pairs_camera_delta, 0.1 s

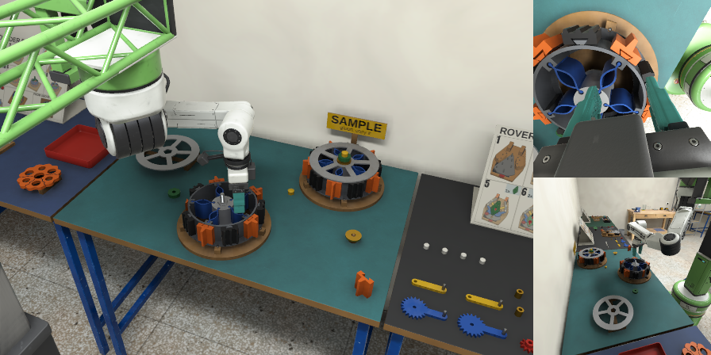R -76 62 1301, 0 80 60, 10 60 -79, 59. Base. Camera 984, 0 -80 -60

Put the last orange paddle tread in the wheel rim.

position x=+54 y=+20 z=-25 rotation rx=+0.0 ry=-4.1 rz=-3.1 | base forward=+0 left=+0 turn_left=+0.0
